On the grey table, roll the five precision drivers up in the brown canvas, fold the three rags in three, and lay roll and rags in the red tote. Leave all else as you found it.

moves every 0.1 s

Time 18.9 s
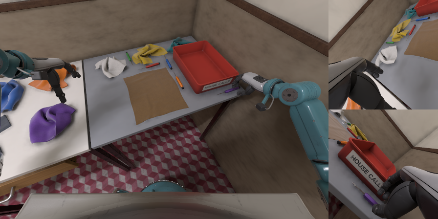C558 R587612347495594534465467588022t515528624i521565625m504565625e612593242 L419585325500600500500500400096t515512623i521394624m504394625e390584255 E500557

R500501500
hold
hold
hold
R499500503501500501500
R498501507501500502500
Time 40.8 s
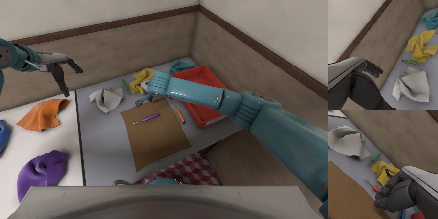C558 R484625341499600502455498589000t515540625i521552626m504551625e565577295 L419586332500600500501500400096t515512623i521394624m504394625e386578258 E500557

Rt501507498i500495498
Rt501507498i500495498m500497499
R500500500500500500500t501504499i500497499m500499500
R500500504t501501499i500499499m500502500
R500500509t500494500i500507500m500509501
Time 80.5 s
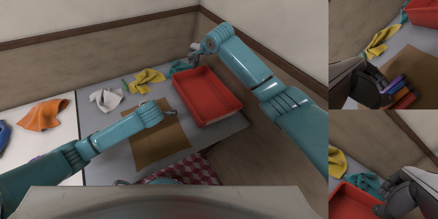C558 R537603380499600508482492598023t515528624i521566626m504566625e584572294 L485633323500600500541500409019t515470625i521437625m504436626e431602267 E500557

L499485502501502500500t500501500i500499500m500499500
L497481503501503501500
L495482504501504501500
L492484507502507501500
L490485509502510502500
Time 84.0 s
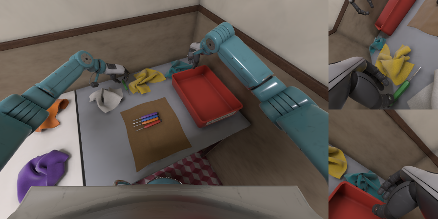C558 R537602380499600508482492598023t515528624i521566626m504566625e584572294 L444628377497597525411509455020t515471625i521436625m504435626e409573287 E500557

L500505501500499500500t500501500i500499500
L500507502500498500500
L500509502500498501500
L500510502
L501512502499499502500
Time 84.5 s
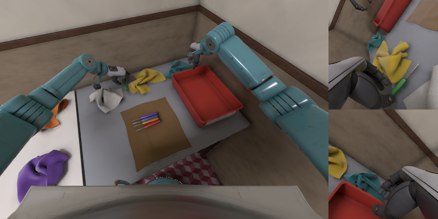C558 R537602380499600508482492598023t515528624i521566626m504566625e584572294 L444632377495597525412508453022t515472624i521435625m504435626e412574288 E500557

L501511502499500503500
L501510501499500503500
L501508500498500503500
L500506500498500503500
hold
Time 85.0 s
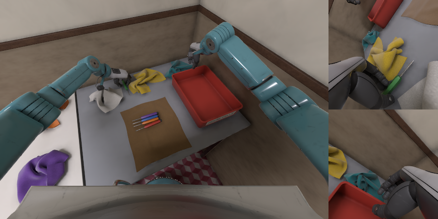C558 R537602380499600508482492598023t515528624i521566626m504566625e584572294 L444637378490597522412502452022t515472624i521435625m504435626e416574290 E500557

hold
L500500500
hold
Lt500497500i500503500m500504500
Lt500494500i500505500m500506500
L500501500i500505500m500506500
Lt500495500i500506500m500506500
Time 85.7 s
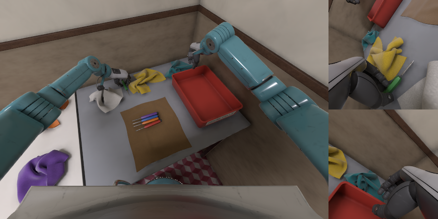C558 R537602380499600508482492598023t515528624i521566626m504566625e584572294 L444637378490597522412502452013t515467625i521439626m504440626e416574290 E500557

Lt500495500i500506500m500506500
Lt500500499i500506500m500501500
Lt501496498i500503498m501502498
Lt501492497i500504498m501502498
Li500503498
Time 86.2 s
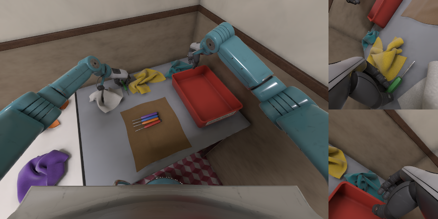C558 R537602380499600508482492598023t515528624i521566626m504566625e584572294 L444637378490597522412502452010t515467624i521442626m504443625e416574290 E500557

hold
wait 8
L500497500
L500493499
L500489500
L501489499
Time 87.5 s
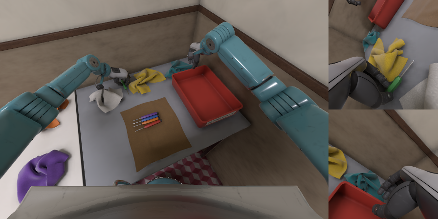C558 R537602380499600508482492598023t515528624i521566626m504566625e584572294 L444634378490597522412502452009t515466624i521442625m504443625e415573290 E500557

L500489499
L500490499500499500500
L503489497500497499500
L505487493500494499500e484496493
L508484489501491499500
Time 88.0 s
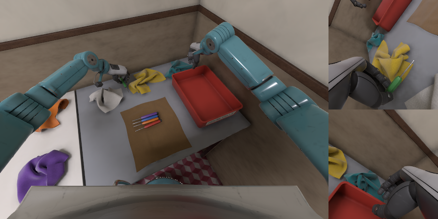C558 R537602380499600508482492598023t515528624i521566626m504566625e584572294 L445629376490597522414502450009t515466624i521442625m504443625e409572288 E500557

L511481486501489499500
L514481483501487498500
L514482481501486498500
L514488480500485498500
L515494481500485499500
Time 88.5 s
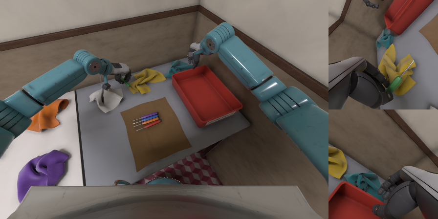C558 R537603380499600508482492598023t515528624i521566626m504566625e584572294 L452619367487597521429505430009t515466624i521442625m504443625e400572282 E500557

L516498481500485500500
L516500481500484500500
L516501480499484499500
L516500480500485499500
L516500481500485500500
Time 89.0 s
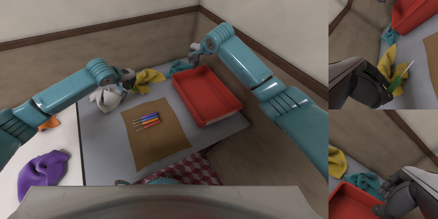C558 R537603380499600508482492598023t515528624i521566626m504566625e584572294 L460619356482597517452506413009t515466624i521442625m504443625e403578279 E500557

L516501481500484501500
L516501480500484500500
L516502480499485500500
L515501480499485500500e518509504
L516502479500485500500e519509504
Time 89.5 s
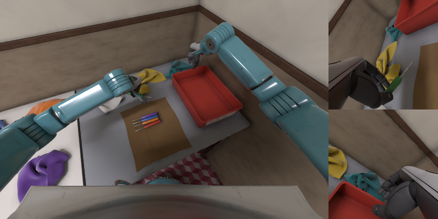C558 R537603380499600508482492598023t515528624i521566626m504566625e584572294 L468619346478597510478505403009t515466624i521442625m504443625e411584280 E500557

L515501480500485500500
L515502479499485500500
L516502478499484500500
L517504477499483501500
L517506475498483501500
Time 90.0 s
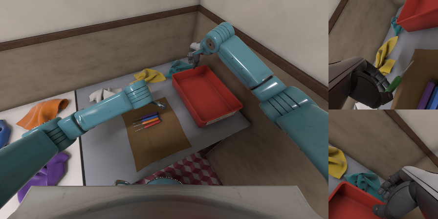C558 R537602380499600508482492598023t515528624i521566626m504566625e584572294 L477621334476597503508505400009t515466624i521442625m504443625e424590280 E500557

L518508475497483500500e527506502
L519511477497485499500e513479524
L514513481497487499500t502493498e504453541
L504515487498489500500e503464529
L500516492498492500500e505490508
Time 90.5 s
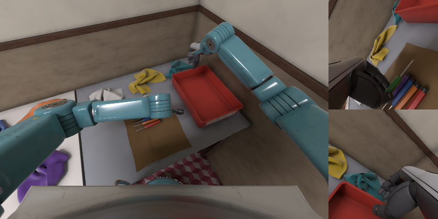C558 R537602380499600508482492598023t515528624i521566626m504566625e584572294 L484627322477597493533501406009t516466624i521441625m504443625e431580291 E500557

L501516495498496500500e505504498
L501515498499498500500e503506497
L501510499
L500504500
hold
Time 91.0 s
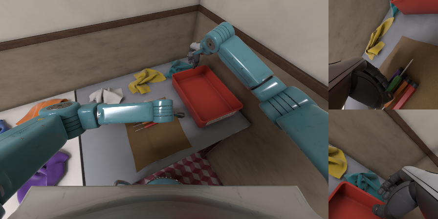C558 R537602380499600508482492598023t515528624i521566626m504566625e584572294 L485632321478597491537500407009t516466624i521441625m504443625e433582290 E500557

hold
L500500500
Lt500495499
Lt500498500i500501500m500501500
Lt500501500i500499500m500499500
Lt500501500i500498500m500498500
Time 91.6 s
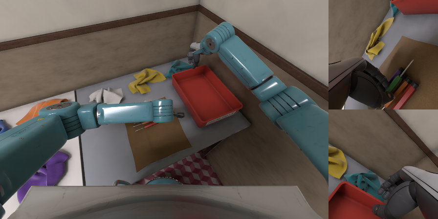C558 R537602380499600508482492598023t515528624i521566626m504566625e584572294 L485633321478597491537500407010t516467624i521440626m504443626e432582290 E500557

Lt500502500i500498500m500497500
Lt500503500i500497500m500497500
L500501500t500503500i500497500m500496500
Lm500496500
hold
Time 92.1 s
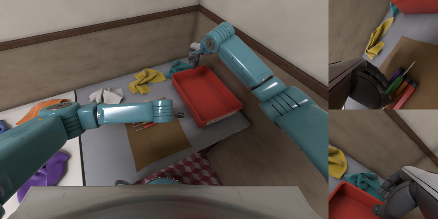C558 R537602380499600508482492598023t515528624i521566626m504566625e584572294 L484633321478597491537500407018t516470624i521437626m504437625e432582290 E500557

Lm500498500
hold
hold
L500494500501500500500
L500488500502500499500i500499500
L499484501503500499500
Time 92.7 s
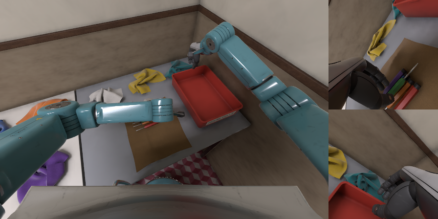C558 R537602380499600508482492598023t515528624i521566626m504566625e584572294 L485630321478597492537501407019t516470624i521436626m504436625e432581290 E500557

L498483502504501498500e493491504
L496483504504502497500
L494485506503503495500
L490486510503505494500
L486487513504506494500
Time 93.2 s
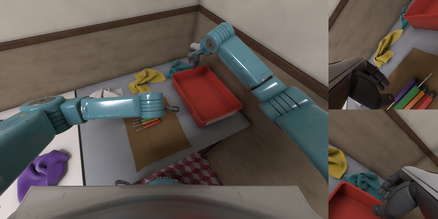C558 R537603380499600508482492598023t515528624i521566626m504566625e584572294 L481621325486599501532505405019t516470624i521436626m504436625e425577291 E500557

L482489516504508493500
L480491518504510492500
L479493519504510492500
L479496519504510493500
L482498517504509494500
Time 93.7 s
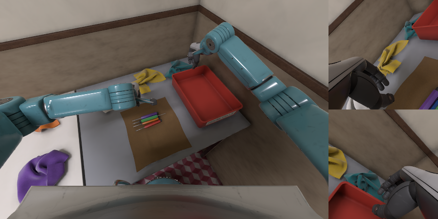C558 R537603380499600508482492598023t515528624i521566626m504566625e584572294 L471618335500600509516509402019t516470624i521436626m504436625e406572286 E500557

L485499513503507495500e477490489
L492499507
hold
L500500500
hold
B499499501
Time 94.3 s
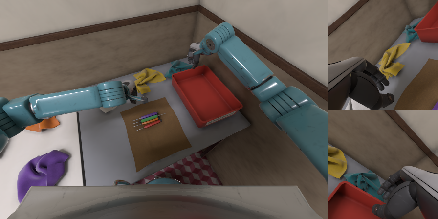C558 R537603380499600508482492598023t515528624i521566626m504566625e584572294 L468617337504599511512510401019t516470624i521436626m504436625e400569283 E500557

B493494511
B484485528
B474475544
B468469553
B468469554
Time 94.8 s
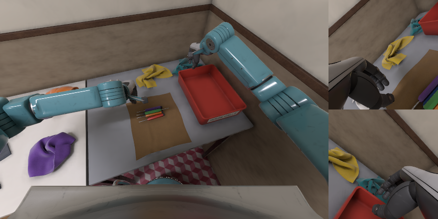C558 R537603380499600508482492598023t515528624i521566626m504566625e584572294 L468617337504599511512510401019t516470624i521436626m504436625e400569283 E500557

B474475545
B483484529
hold
hold
hold
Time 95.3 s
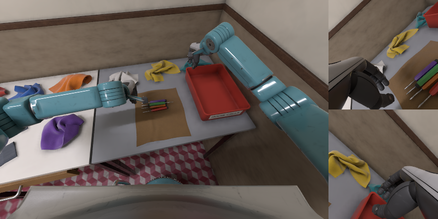C558 R537602380499600508482491598023t515528624i521566626m504566625e584572295 L468617337504599511512511401019t516470624i521436626m504436625e400569283 E500557

hold
hold
hold
hold
R495501498500499500500 L500501504
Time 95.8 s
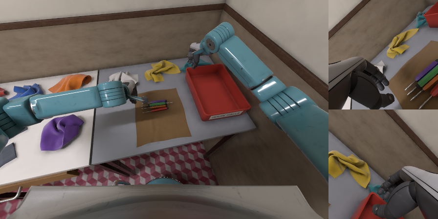C558 R537603380499600508482492598023t515528624i521566626m504566625e584572294 L468618337504599511512510401019t516470624i521436626m504436625e400569283 E500557

R491503496499499501500 L501501508499501499500
R486505494498498501500 L502502512
R482507493498497501500 L502503515498501499500t499501500m500499500
R480509491499497501500 L502504516498501498500
R479511491499497502500 L502505517498501498500
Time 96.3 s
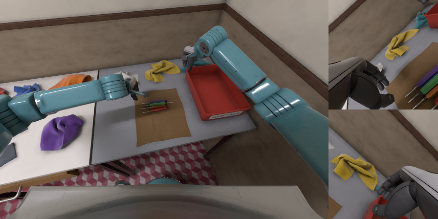C558 R529606376497600506478494597023t515528624i521566626m504566625e581574294 L469619344506599508510508401020t515471624i521436626m504436625e402569284 E500557

R479512491498496502500 L502506517498501498500
R481513491498496501500 L502507516498501498500
R482514491498497501500 L501508515
R483515492499497502500 L502508513499501499500i500499500
R484515493499497502500 L502509511499501499500
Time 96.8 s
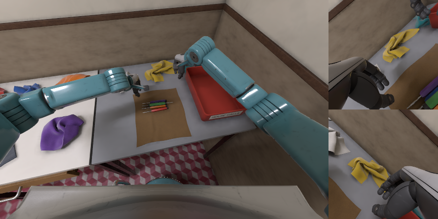C558 R519613372494600503472496596023t515528624i521566626m504566625e576578293 L471623352509599505509504400021t515471624i521435626m504435626e406570287 E500557

R485516492499497502500 L501509510
R485517492499497501500 L501510508500501499500
R486519492499497501500 L501510507t500501500m500499500
R486521492498497502500 L500511506e504500502
R488521493499497502500 L500511505
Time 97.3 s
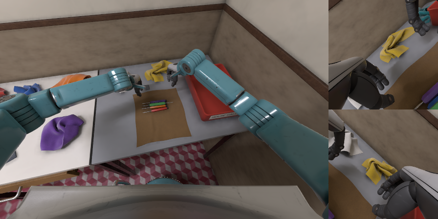C558 R511622367491600500467497594023t515528624i521566626m504566625e572582290 L471628356510599504508503400022t515471624i521435626m504435626e408571288 E500557

R492522495499498501500 L500512504
R495523496500499501500 L500514502499500500500
R497522498 L500514502
R499520499 L500513501
R500516500 L500510501
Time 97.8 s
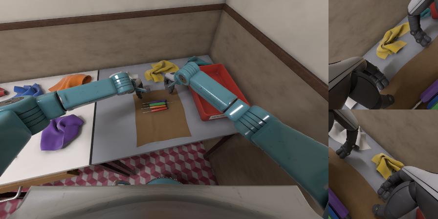C558 R508633365489599499465497594023t515528624i521566626m504566625e570586288 L471635358510599503508502400022t515472624i521435626m504434626e411573287 E500557

R500513500 L500508500
R499507500 L500505500
hold
R500502500
hold
Lt501500500
Rt501501501m501500501
Rt501503501i500497500m501498501 L500502500t501497500i500504500m500503500
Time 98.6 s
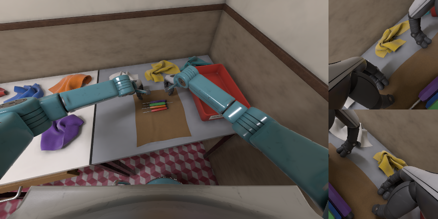C558 R508637366489599500465497594023t515528624i521566626m504565625e569587288 L471637358510599503508503400022t515472624i521435626m504435625e411574287 E500557

Rt501505500i500494500m500496500 Lt500495500i500506500m500505500
Rt500507500m500495500 Li500506500
Rt500507500i500494500m500495500 Lt500495500i500506500m500505500
Ri500494500m500495500 Lt500495500i500506500m500505500
Rt500506500i500494500m500495500 Li500506500
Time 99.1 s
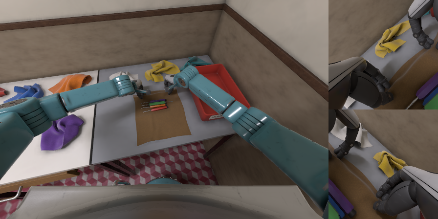C558 R508637366489599499465497594009t515534625i521558626m504559625e569587288 L471637358510599503508502400010t515467625i521443626m504441625e411574287 E500557

Rt500507499i500494499m500495500 Lt500495500i500507500m500504501
Rt500507499i500493499m500495500 Lt500495500i500507499m500504500
Rt500508499m500495500 Lt500495499i500507498m500504500
R501503500499500500500t500503499i500495499m500500499 Lt500494499m500505500
Ri499494499m500500499 Lt500493500
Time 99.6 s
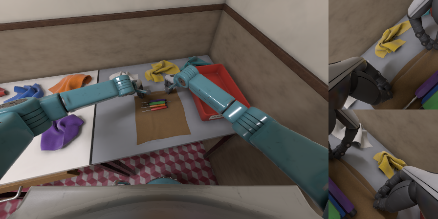C558 R508637366489599499465497594002t516537626i522552626m504556626e569587288 L471637358510599503508503400000t515463625i522450626m504448625e411574288 E500557

Rt499509498i499496499m500497499 Lt500499500m500504500
Rt500513496i499494498m500495499 Lt500499499m500505500
Rt500515495i499493497m500494498 Lt500492497m500502499
Lt501487496i499506498m500502498
Rm500495498 Lt501485496i499507498
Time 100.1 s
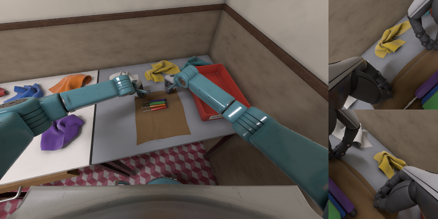C558 R508637366489599499465497594000t516538625i521552626m504554625e569586288 L471637358510599503508503400000t515462625i522450626m504450625e411574288 E500557

hold
R501502500
Lm500503499
hold
hold
hold
Lt501486496
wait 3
Li499508497
hold
hold
Lm500504499
hold
hold
Lt501486495
R501501500t501515495i499491496m500498499 Lt501483494i498510496m501504498
R501498500501500500500t502521492i498487494m501496498 L499499499502500500500t502477491i498514494m501506497
